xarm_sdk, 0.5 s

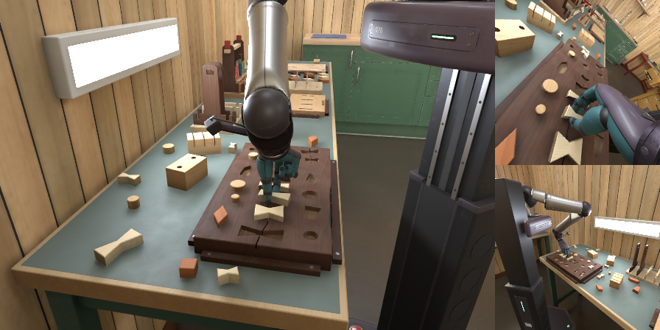R 286 -140 56, 0 0 -100, -64 -77 0, 10, tips 16 34 124, 23 60 125, 6 59 125, -10 42 58, -21 41 53. Base. Camera 583 432 429, -36 -83 -43, -92 40 -1
arm.set_servo_cartesian([285.8, -139.7, 56.5, 179.9, -0.2, -39.6])
arm.set_gripper_position(90)
arm.move_thumb(15.5, 34.4, 124.3)
arm.move_index(23.4, 60.3, 125.3)
arm.move_middle(6.1, 59.0, 124.9)
arm.move_ring(-9.9, 42.0, 57.8)
arm.move_little(-21.5, 40.9, 52.8)
base.move(0.0, 0.0, 0.0)

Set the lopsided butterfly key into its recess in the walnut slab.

arm.set_servo_cartesian([285.9, -139.1, 52.8, 179.9, -0.3, -39.6])
arm.set_gripper_position(0)
arm.move_thumb(15.4, 38.9, 123.0)
arm.move_index(23.2, 57.7, 124.4)
arm.move_middle(6.2, 55.9, 123.1)
arm.move_ring(-9.9, 42.9, 57.6)
arm.move_little(-20.8, 40.8, 52.7)
